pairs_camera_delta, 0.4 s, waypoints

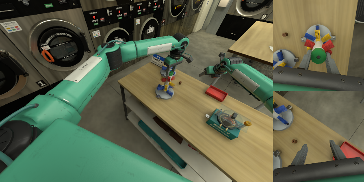R 516 -119 773, 0 14 99, 100 1 0, 62. L 228 -123 703, 0 66 75, -87 37 -32, 38. Base. Camera 650, 0 -66 -75

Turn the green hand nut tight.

R: position x=+0 y=+0 z=-1 | L: position x=+1 y=+1 z=-1 rotation rx=+0.4 ry=+11.6 rz=+12.7 grip=-7 | base forward=+0 left=+0 turn_left=+0.0
